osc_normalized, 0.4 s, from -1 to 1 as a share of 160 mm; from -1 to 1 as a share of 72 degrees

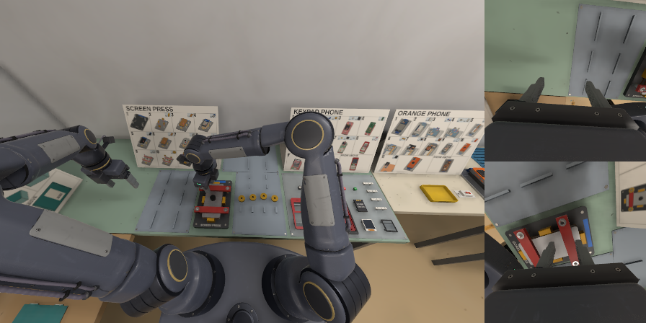R 379 150 77, 1 0 -100, 98 -20 1, 41. L 336 456 141, -1 0 -100, 0 -100 0, 82. Base. Camera 48 5 664, 62 2 -79, 3 -100 0

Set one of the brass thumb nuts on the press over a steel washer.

[-0.088, -0.521, -0.007, -0.002, 0.001, 0.455, 0.26, 0.000, 0.000, 0.000, 0.000, 0.000, 0.000, -0.50, 0.000, 0.000, 0.000]
